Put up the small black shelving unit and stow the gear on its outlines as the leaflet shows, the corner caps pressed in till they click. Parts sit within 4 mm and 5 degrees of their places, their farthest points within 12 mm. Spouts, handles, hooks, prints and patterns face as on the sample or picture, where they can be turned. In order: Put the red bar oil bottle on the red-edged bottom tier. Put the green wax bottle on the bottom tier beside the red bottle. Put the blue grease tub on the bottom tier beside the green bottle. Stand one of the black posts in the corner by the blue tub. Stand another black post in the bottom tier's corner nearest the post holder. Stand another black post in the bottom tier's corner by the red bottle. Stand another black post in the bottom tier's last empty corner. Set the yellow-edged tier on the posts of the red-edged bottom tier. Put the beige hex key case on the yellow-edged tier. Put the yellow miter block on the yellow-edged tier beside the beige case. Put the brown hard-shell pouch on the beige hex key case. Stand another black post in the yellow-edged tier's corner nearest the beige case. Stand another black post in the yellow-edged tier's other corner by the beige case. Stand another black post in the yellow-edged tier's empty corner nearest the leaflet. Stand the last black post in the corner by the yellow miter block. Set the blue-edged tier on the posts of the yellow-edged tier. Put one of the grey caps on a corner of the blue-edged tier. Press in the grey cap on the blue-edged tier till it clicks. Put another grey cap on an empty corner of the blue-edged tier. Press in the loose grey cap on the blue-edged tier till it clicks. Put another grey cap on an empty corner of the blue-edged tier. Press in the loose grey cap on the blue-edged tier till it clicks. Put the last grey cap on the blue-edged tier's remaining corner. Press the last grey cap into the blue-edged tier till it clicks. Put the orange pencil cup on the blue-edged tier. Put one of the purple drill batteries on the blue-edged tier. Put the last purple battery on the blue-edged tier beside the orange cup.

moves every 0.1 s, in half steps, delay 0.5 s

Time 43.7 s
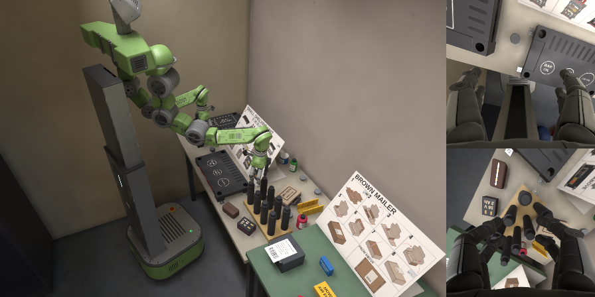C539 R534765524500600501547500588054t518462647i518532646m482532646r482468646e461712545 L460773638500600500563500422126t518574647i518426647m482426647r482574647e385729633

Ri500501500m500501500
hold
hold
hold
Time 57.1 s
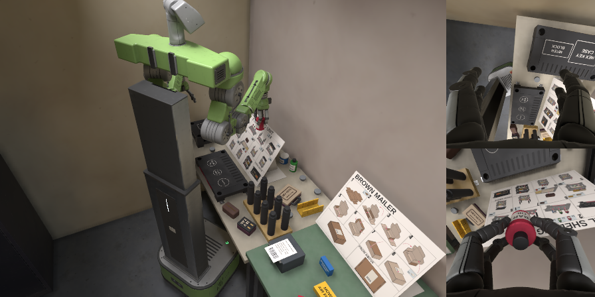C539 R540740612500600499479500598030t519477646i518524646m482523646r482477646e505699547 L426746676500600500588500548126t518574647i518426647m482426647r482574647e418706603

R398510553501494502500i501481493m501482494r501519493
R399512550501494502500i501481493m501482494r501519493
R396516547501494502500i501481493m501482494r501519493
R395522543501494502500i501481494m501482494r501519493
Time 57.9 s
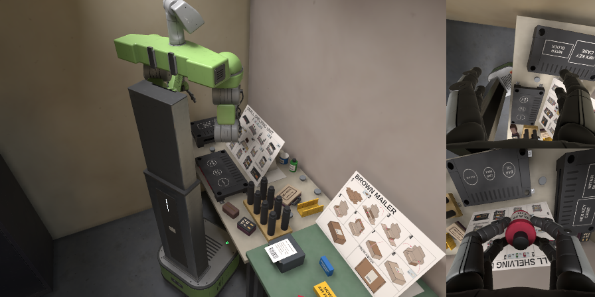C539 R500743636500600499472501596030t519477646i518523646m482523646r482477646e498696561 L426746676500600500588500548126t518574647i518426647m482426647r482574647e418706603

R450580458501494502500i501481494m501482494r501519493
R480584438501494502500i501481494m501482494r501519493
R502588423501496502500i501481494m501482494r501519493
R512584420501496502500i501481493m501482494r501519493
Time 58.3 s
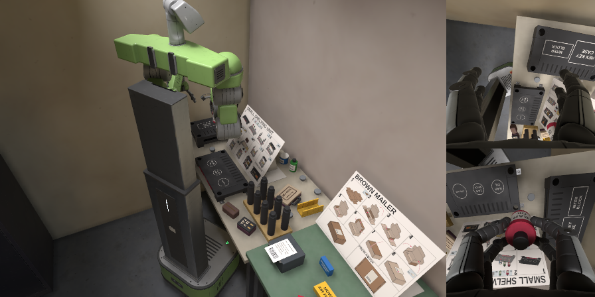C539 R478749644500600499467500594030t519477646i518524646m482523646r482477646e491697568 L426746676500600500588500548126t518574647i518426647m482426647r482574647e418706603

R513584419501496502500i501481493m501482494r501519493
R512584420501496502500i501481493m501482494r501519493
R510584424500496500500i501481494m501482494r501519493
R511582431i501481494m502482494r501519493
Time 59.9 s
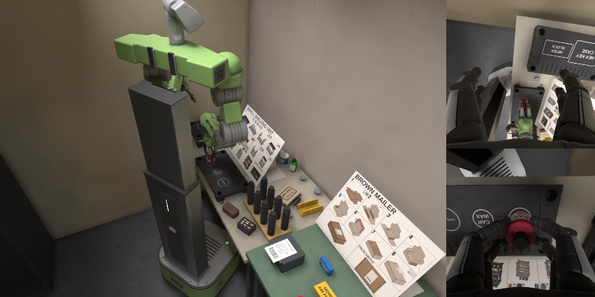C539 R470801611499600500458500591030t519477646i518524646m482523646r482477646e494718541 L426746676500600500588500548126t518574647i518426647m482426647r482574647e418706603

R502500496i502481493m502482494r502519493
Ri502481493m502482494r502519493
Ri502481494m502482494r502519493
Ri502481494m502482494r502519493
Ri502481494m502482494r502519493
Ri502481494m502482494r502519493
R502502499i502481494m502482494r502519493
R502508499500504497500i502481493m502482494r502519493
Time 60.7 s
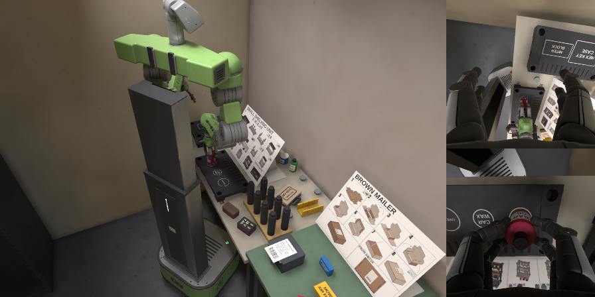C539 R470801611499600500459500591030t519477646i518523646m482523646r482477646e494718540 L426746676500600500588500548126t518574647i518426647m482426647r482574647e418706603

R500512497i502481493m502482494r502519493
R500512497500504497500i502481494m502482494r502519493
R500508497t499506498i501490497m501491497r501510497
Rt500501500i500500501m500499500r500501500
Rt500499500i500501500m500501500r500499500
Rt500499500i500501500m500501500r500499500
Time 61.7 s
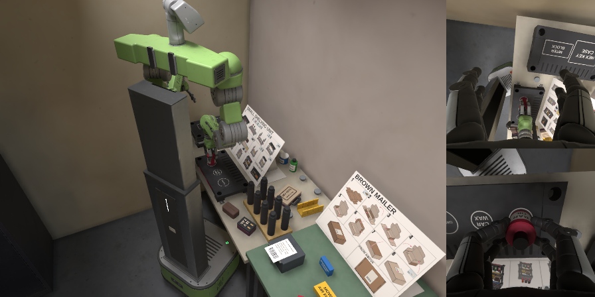C539 R470804611501600500461500592032t519476646i518524646m482524646r482476646e493719541 L426746676500600500588500548126t518574647i518426647m482426647r482574647e418706603

Ri500506500m500506500
hold
hold
hold
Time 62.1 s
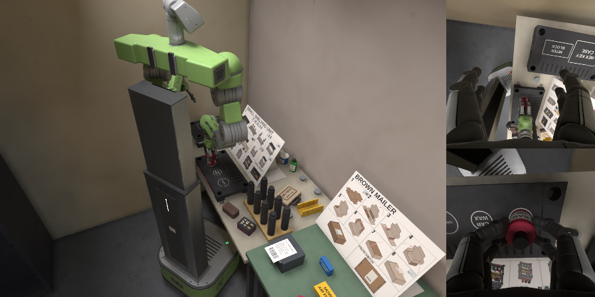C539 R470804611501600500461500592037t519474646i518527647m482526646r482474647e493719541 L426746676500600500588500548126t518574647i518426647m482426647r482574647e418706603

R500478497
R502452499
R504422499
R512406498500498500500t500502500i500497500m500497500r500503500
R537406503500496500500i500496499m500496500r500504500
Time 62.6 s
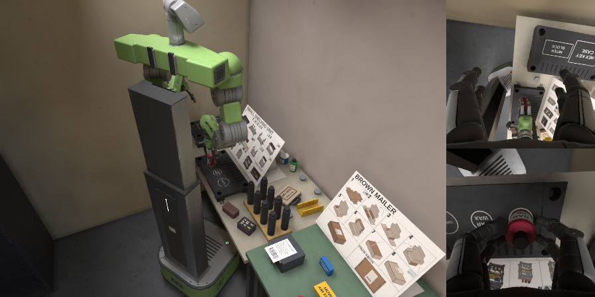C539 R470804611501600500461500592052t519466646i518534647m482534646r482466646e493719541 L426746676500600500588500548126t518574647i518426647m482426647r482574647e418706603

R564418509500492500500t500507499i500489498m500490498r500510498
R585430512497490500500t500501500i500498500m500499500r500501500
R595436515497490500500t500506499i500492499m500492499r500508499
R598440515499490498500t500499501i500504501m500503501r500497501
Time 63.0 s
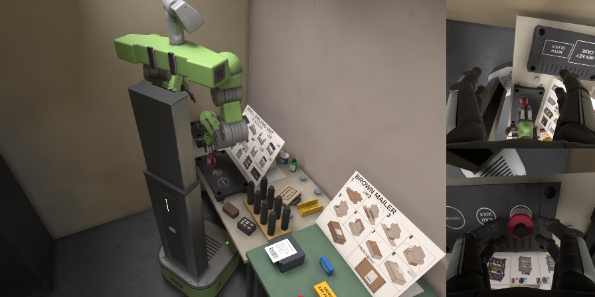C539 R471795611501600500461500592053t519466646i518534647m482534646r482466646e494716539 L426746676500600500588500548126t518574647i518426647m482426647r482574647e418706603

R598440515500490500500
R598440515500490500500i500505501
R598440515500490497500
R597440513500490497500
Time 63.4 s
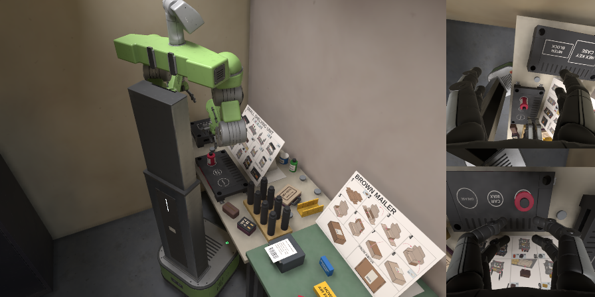C539 R482778613500600500457500590041t519470646i518527646m482528646r482472646e496711537 L426746676500600500588500548126t518574647i518426647m482426647r482574647e418706603

R597440513499490498500
R599444509499490498500e523486538
R602452504500492497500e528492534
R606468493e529496525
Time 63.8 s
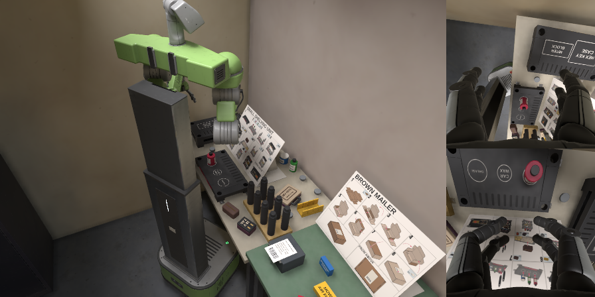C539 R502766616499600500451499587044t519470647i518530647m482530646r482470646e497708539 L426746676500600500588500548126t518574647i518426647m482426647r482574647e418706603

R610478482e532498520 Le500498500
R610490474
R609492472500500497500
R609494472
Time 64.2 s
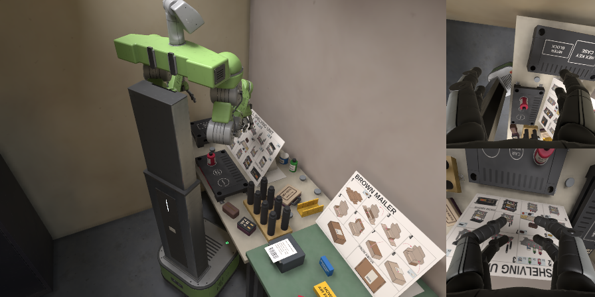C539 R522754619499600500444500583045t519470647i518531647m482530646r482470647e501704546 L426746676500600500588500548126t518574647i518426647m482426647r482574647e418706603

R609496472502500496500
R611498471502502496500
R608502468
R596520459502500496500
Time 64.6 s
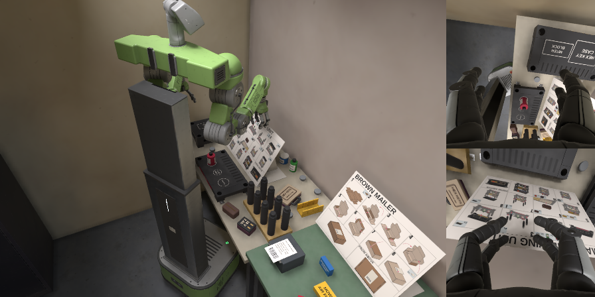C539 R545749616500600500443500582045t519470647i518531647m482530646r482470647e508703550 L426746676500600500588500548126t518574647i518426647m482426647r482574647e418706603

R582544448
R563566438501498494500
R547576435501496494500
R539584434501496494500
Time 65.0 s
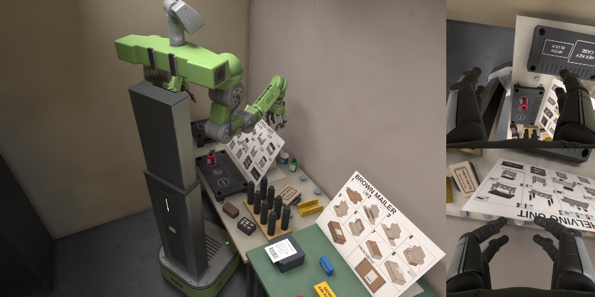C539 R567748611501600501443500582045t519470647i518531647m482530646r482470647e517703553 L426746676500600500588500548126t518574647i518426647m482426647r482574647e418706603

R539588437502496496500
R537592444502494496500
R534598454501492494500
R529606466501490494500
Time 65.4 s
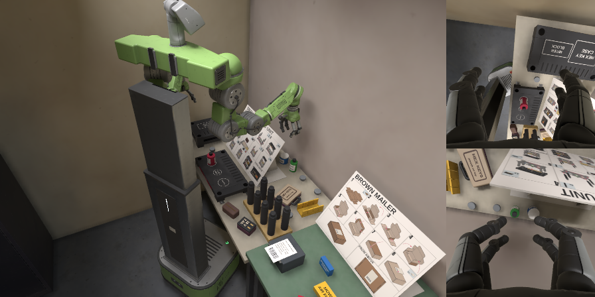C539 R585756601502600502442500582045t519470647i518531647m482530646r482470647e524707552 L427746676500600500588500548126t518574647i518426647m482426647r482574647e418706603

R524604485
R517582527502506496500
R509552568503522495500
R492524597503528495500
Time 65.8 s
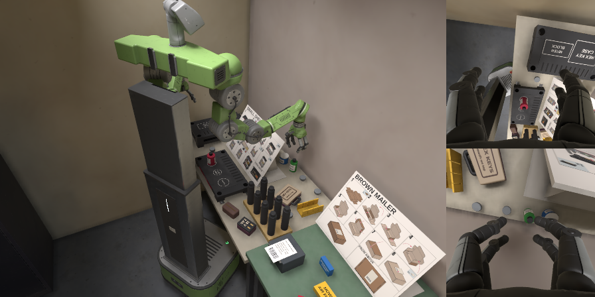C539 R593773588504600503439500580045t519470647i518531647m482530646r482470647e525715547 L426746676500600500588500548126t518574647i518426647m482426647r482574647e418706603

R477508597503526497500
R475494564504524499500
R486490524503524500500
R494498502503516500500
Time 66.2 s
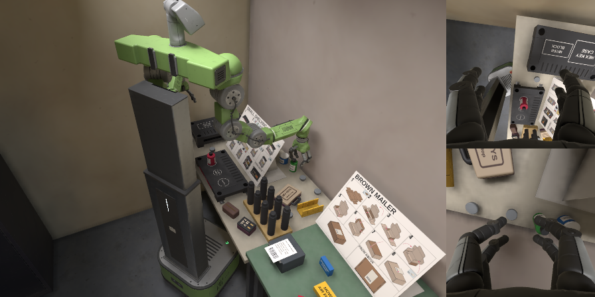C539 R599793585505600503437501578045t519470647i518531647m482530646r482470647e529719548 L427746676500600500588500548126t518574647i518426647m482426647r482574647e418706603

R497508497
R499510496500502500500
hold
hold
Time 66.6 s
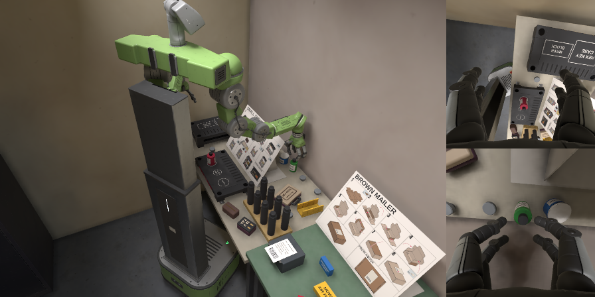C539 R597796603508600503453501588045t519470647i518531647m482530646r482470647e531717556 L427746676500600500588500548126t518574647i518426647m482426647r482574647e418706603

hold
hold
hold
hold
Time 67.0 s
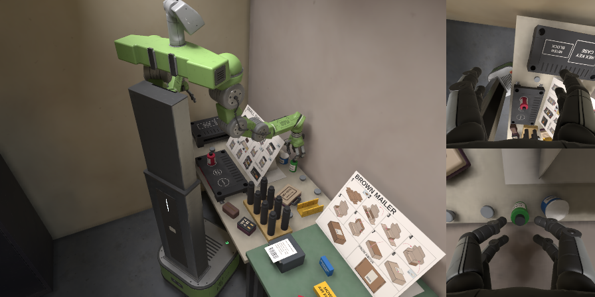C539 R597797603508600504460500592045t519470647i518531647m482530646r482470647e531717556 L426746676500600500588500548126t518574647i518426647m482426647r482574647e418706603

R497498500
hold
hold
hold
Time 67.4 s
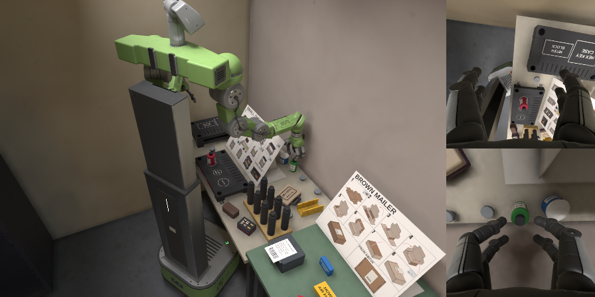C539 R597797603508600503460500592045t519470647i518531647m482530646r482470647e531717556 L427746676500600500588500548126t518574647i518426647m482426647r482574647e418706603

R497514497e504490502
R499530496
R499540496502500499500
R499542496
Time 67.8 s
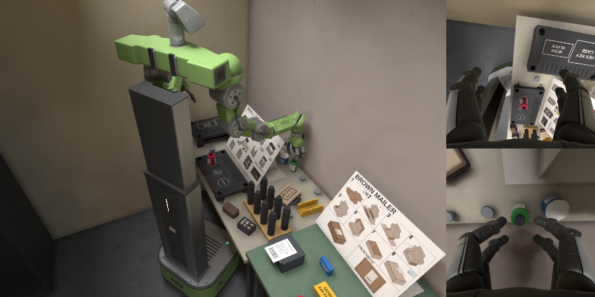C539 R596797603508600503460500592045t519470647i518531647m482530646r482470647e531717556 L427746676500600500588500548126t518574647i518426647m482426647r482574647e418706603

R499542498
R499542498t500503500i500497500m500497500r500503500
R497538500t500505500i500495500m500495500r500505500
R499534498t500505500i500495500
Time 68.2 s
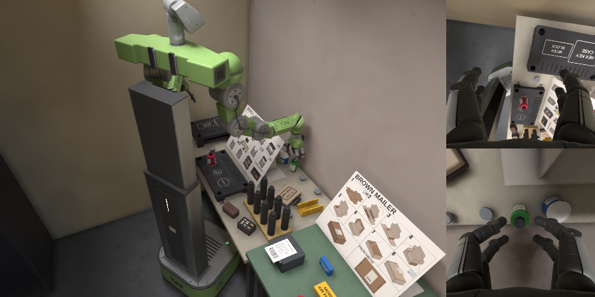C539 R596800603507600503460500592045t519470647i518531647m482530646r482470647e532716557 L426746676500600500588500548126t518574647i518426647m482426647r482574647e418706603

R500518500t500505500i500495500m500495500r500505500
R499506498t500505500i500495500m500495500r500505500
Rt500505500i500495500m500495500r500505500
Rt500505500i500495500m500495500r500505500
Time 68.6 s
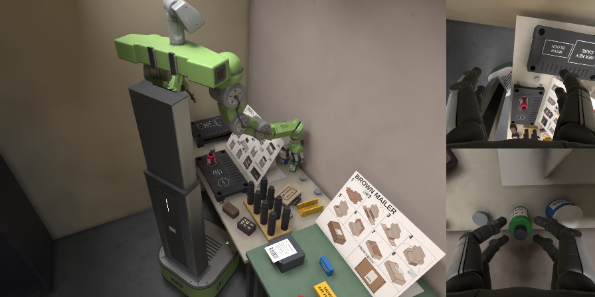C539 R596809603508600504460500592044t519470647i518530647m482530646r482470647e534717558 L427746676500600500588500548126t518574647i518426647m482426647r482574647e418706602

Rt500501500i500498500m500500501r500505500
Rt500504498i500494498m500495498r500505498
Rt500509496i500487495m500487495r500512495
R499496498t500514495i500480492m500479492r500518493
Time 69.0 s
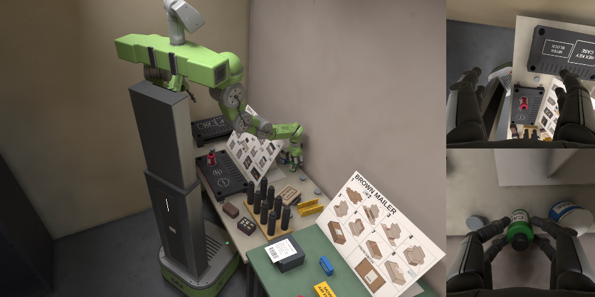C539 R597814603508600504460500592031t519477647i518524647m482524646r482476646e536716559 L427746676500600500588500548126t518574647i518426647m482426647r482574647e418706602

R499484498i500480492r500519493
R499470498i500481493
R499460498
R499462498
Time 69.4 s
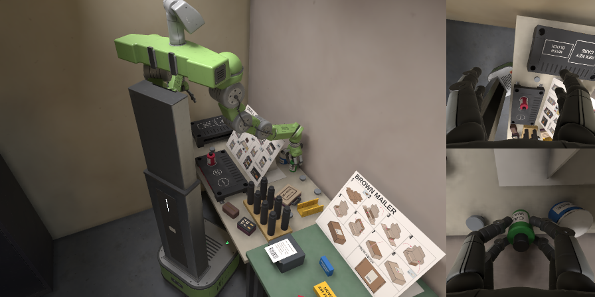C539 R596814603508600504460500592026t519479647i518522647m482522647r482479647e536717559 L426746676500600500588500548126t518574647i518426647m482426647r482574647e418706602

R499476498
hold
hold
hold
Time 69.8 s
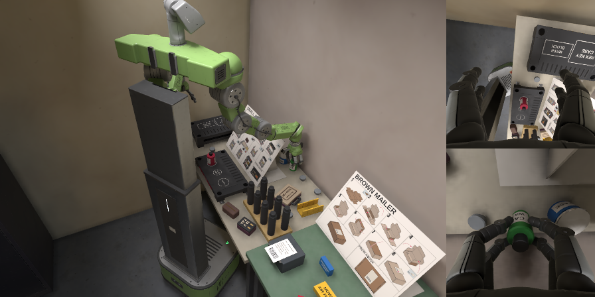C539 R596811603508600504460500591022t520482646i518520646m482519646r482481646e535717558 L427746676500600500588500548126t518574647i518426647m482426647r482574647e418706602

hold
hold
R497502487499488498500
R500502472497476500500
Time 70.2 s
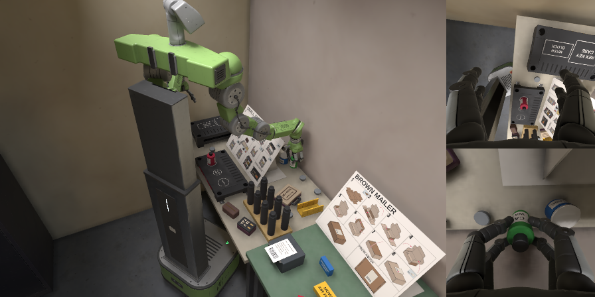C539 R596806603508600504460500592022t520482646i518520646m482519646r482481646e533717557 L426746676500600500588500548126t518574647i518426647m482426647r482574647e418706602

R508480447497476500500
R519450429497484500500
R524428423
R528416427500504500500
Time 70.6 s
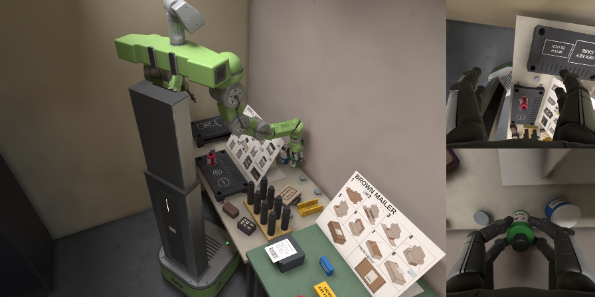C539 R596806603508600504460500592022t520482646i518520646m482519646r482481646e533717557 L427746676500600500588500548126t518574647i518426647m482426647r482574647e418706602

R530412433500510500500
R531410438498514501500
R531410440498516501500
R531412443500518500500
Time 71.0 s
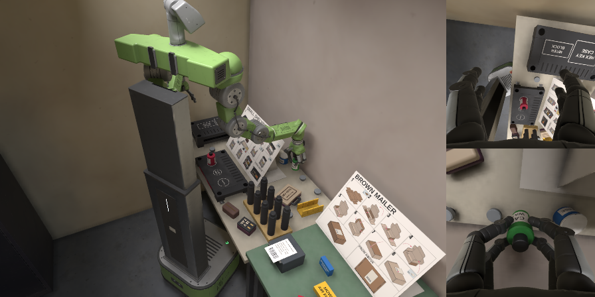C539 R598803594508600503447502585022t520482646i518520646m482519646r482481646e530718552 L427746676500600500588500548126t518574647i518426647m482426647r482574647e418706602

R523428452500516500500
R518446465500512500500t498512495i501482493m501484493r501518493
R508472481
R502488493i501482493m501484493r501518493
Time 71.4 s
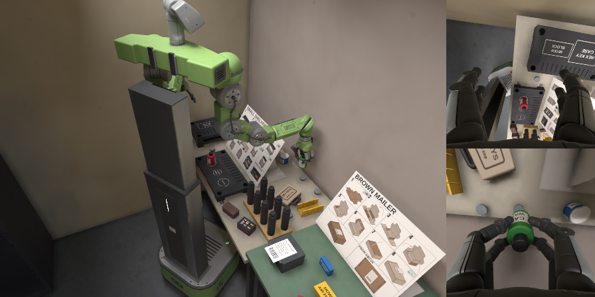C539 R604785580508600503451501587022t520482646i518520646m482519646r482481646e529716545 L426746676500600500588500548126t518574647i518426647m482426647r482574647e418706603

Ri501482493m501484494r501518493
hold
hold
hold
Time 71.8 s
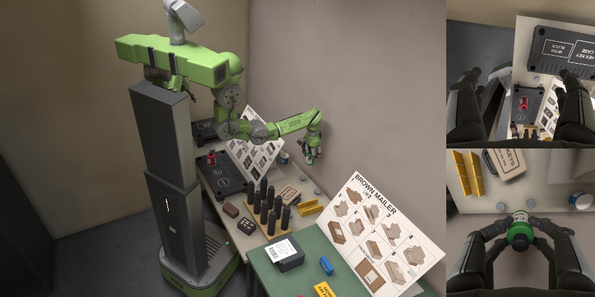C539 R609771570509600502461501592022t520482646i518520646m482518646r482481646e531711543 L427746676500600500588500548126t518574647i518426647m482426647r482574647e418706603

B502501495
Ri501482493m501483494r501518493 B506502482
Ri501482493m501483494r501518493 B512505463
Ri501482493m501483494r501518493 B518507447
Ri501482493m501483494r501518493 B521508439
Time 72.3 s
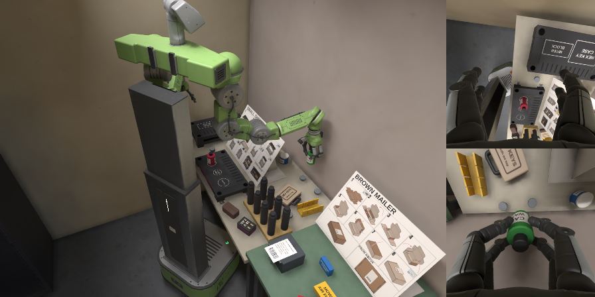C539 R610770569509600502461501592022t519482646i518520646m482519645r482481646e532711543 L427746676500600500588500548126t518574647i518426647m482426647r482574647e418706603

Ri501482493m501483494r501518493 B522508438
Ri501482493m501483493r501518493 B519507445
Ri501482493m501483493r501518493 B514505459
Ri501482493m501483493r501518493 B507503478
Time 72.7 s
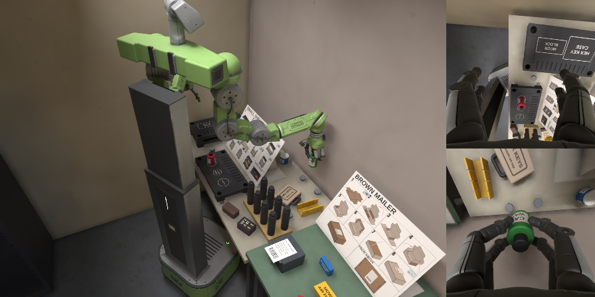C539 R612769561509600502468501595022t519482646i518520646m482519645r482481646e532711541 L436745679500600500591500542126t518574647i518426647m482426647r482574647e422706606

Ri501482493m501483494r501518493
R493496495i501482493m501484494r501518493
R496496498500500500500i501482493m501484494r501518493
Ri501482493m501483494r501518493
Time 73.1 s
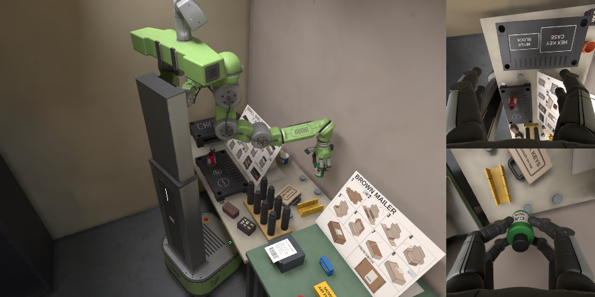C539 R616770543509600500484502599022t519482646i518520646m482519645r482481646e533711535 L462746689500600499596500527126t518574647i518426647m482426647r482574647e436706618

Ri501482493m501483494r501518493
Ri501482493m501483494r501518493
Ri501482494m501483494r501518493
R496496498i501482494m501483494r501518493
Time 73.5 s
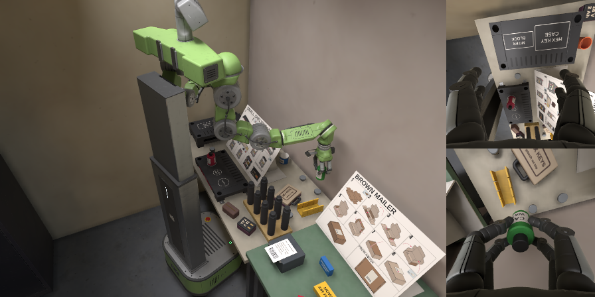C539 R615769539509600500486501599022t519482646i518520646m482519645r482481646e533711533 L465745688500600500597500524126t518574647i518426647m482426647r482574647e439706620

Ri501482494m501483494r501518493
Ri502482493m502483493r502518493
R497500500i502482493m502483493r502518493 L497502500
R500512500i502482493m502483493r502518493e503512500 L500514500e501514502
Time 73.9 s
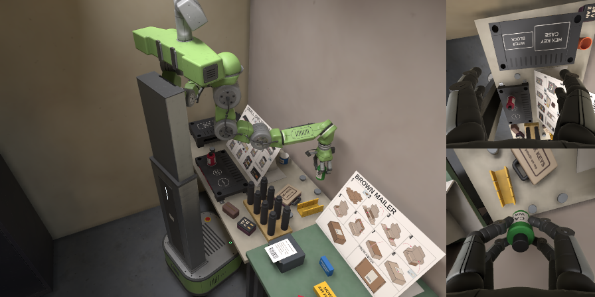C539 R616770539508600500486501599022t519482646i518520646m482519646r482481646e533711533 L466746689500600500597500524126t518574647i518426647m482426647r482574647e439706620

R500530500i502482493m502483494r502518493e503530500 L500530500e501530502
R498544501i502482493m502483494r502518493e500544500 L499544498e500544500
R498546501i502482493m502483494r502518493e500546500 L497548500e500548500
R497540500i502482493m502483493r502518493e500544500 L497544500e501546502
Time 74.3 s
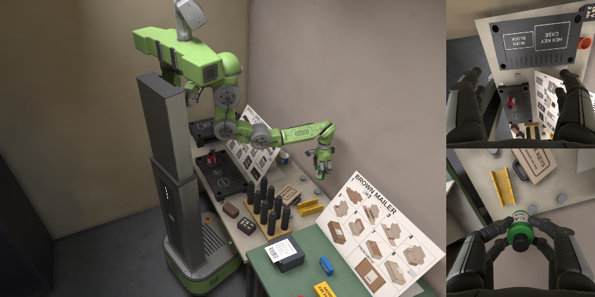C539 R615769539509600500486501599022t519482646i518520646m482519646r482481646e533711533 L465746689500600500597500524126t518574647i518426647m482426647r482574647e439706620

R497528497i502482493m502483493r502518493e500536500 L497530500e501534502
R499512498i502482493m502483493r502518493
Ri502482493m502483494r502518493
R497498500i502482493m502483494r502518493
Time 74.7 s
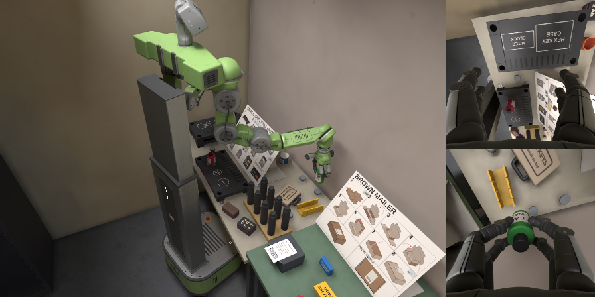C539 R616777539508600500486501599022t519482646i518520646m482519646r482481646e533716533 L466753689500600500597500524126t518574647i518426647m482426647r482574647e439711620

Ri502482493m502483494r502518493
Ri502482493m502483493r502518493
R495496504500502500500i502482493m502483493r502518493
R487486519500508500500i502482493m502483493r502518493
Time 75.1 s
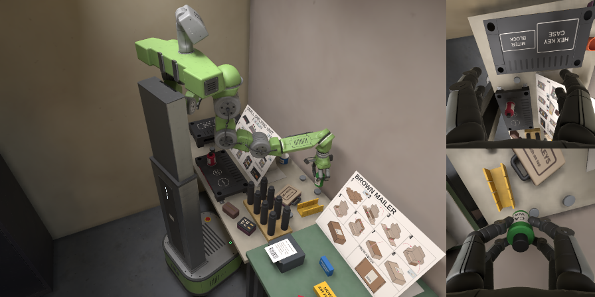C539 R616782539509600500486501599022t519482646i518520646m482519645r482481646e533723533 L465758689500600500597500524126t518574647i518426647m482426647r482574647e439718620

R475474539503516500500i502482493m502483494r502518493
R462462560503524500500i502482493m502483494r502518493
R455454574503530500500i502482493m502483494r502518493
R451448585503532500500i502482493m502483493r502518493
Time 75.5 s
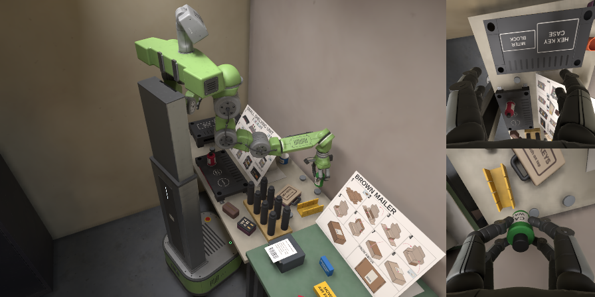C539 R615782539509600500486501599022t519482646i518520646m482519646r482481646e533723533 L465758689500600500597500524126t518574647i518426647m482426647r482574647e439718620

R449448589504534502500i502482493m502483493r502518493
R446448591504534502500i502482493m502483493r502518493 L499500498
R446448589504534502500i502482493m502483494r502518493
R445448590504534502500i502482493m502483494r502518493
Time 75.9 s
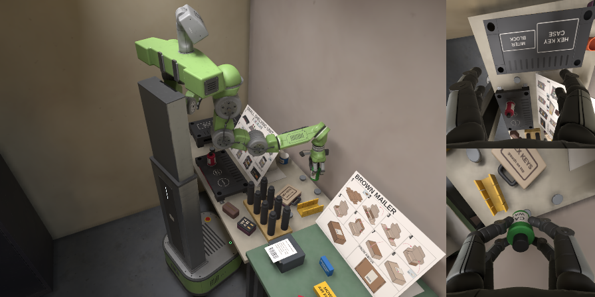C539 R610776548509600500499500600022t519482646i518520646m482519646r482481646e530722535 L466758689500600500597500524126t518574647i518426647m482426647r482574647e439718620

R445448590504534502500i502482493m502483494r502518493
R442448590504532502500i502482493m502483494r502518493e490478526
R440450588504532502500i502482493m502483494r502518493e493488529
R440452588504532502500i502482493m502483493r502518493e494492531
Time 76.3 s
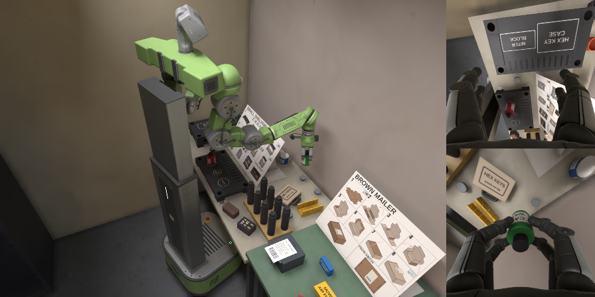C539 R600766567509600500523498597022t519482646i518520646m482519645r482481646e524717540 L465758689500600500597500524126t518574647i518426647m482426647r482574647e439718620

R440450588504530502500i502482493m502483493r502518493e498486535
R438452588504528502500i502482493m502483493r502518493e498482538
R436454586503528500500i502482493m502483494r502518493e498476541
R435456585503528500500i502482493m502484494r502518493e496474542
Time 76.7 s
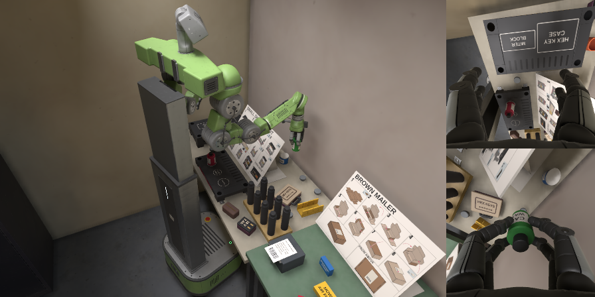C539 R589756585508600500545496589022t519482646i518520646m482519646r482481646e520711544 L465758689500600500597500524126t518574647i518426647m482426647r482574647e439718620

R432456584504526502500i502482493m502484494r502518493
R430458581504524502500i502482493m502483494r502518493e493472545
R427460581503522500500i502482493m502483494r502518493
R424464578503520500500i502482493m502483494r502518493
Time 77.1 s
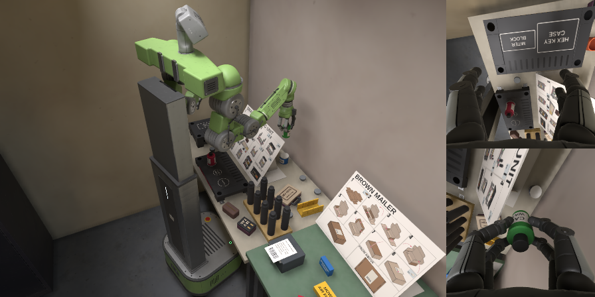C539 R577746603508600500562495578022t519482646i518520646m482519646r482481646e519709551 L465758689500600500597500524126t518574647i518426647m482426647r482574647e439718620

R420466576503516500500i502482493m502483494r502518493
R415470570504512502500i502482493m502483494r502518493
R410476564i502482493m502483494r502518493
R404486556501500502500i502482493m502483493r502518493e471486534
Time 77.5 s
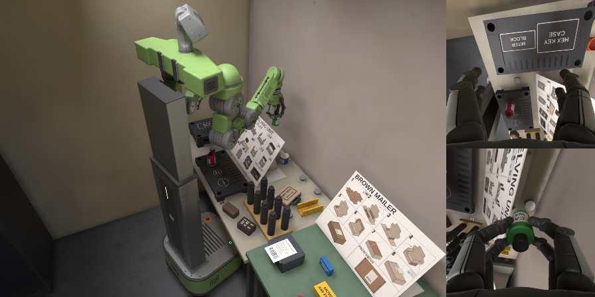C539 R565739619508600500574494567022t519482646i518520646m482519646r482481646e518703560 L465758689500600500597500524126t518574647i518426647m482426647r482574647e439718620

R398500546500490500500i502482493m502483493r502518493
R395516527500476500500i502482493m502483494r502518493
R394532504498462501500i502482493m502483494r502518493
R403546479496452501500i502482493m502483494r502518493
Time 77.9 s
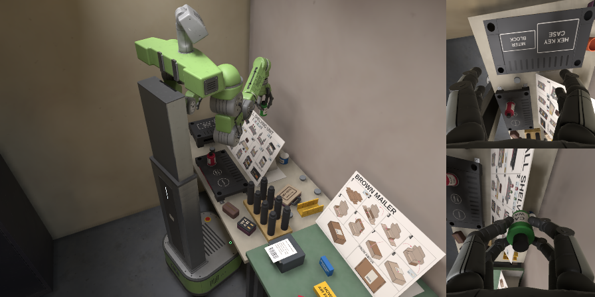C539 R547731637508600501582493557022t519482646i518520646m482519646r482481646e514695569 L465758689500600500597500524126t518574647i518426647m482426647r482574647e439718620

R414558459496444501500i502482493m502483494r502518493
R427568443496438501500i502482493m502483494r502518493
R437572433496436501500i502482493m502483494r502518493
R444574429494438499500i502482493m502483493r502518493
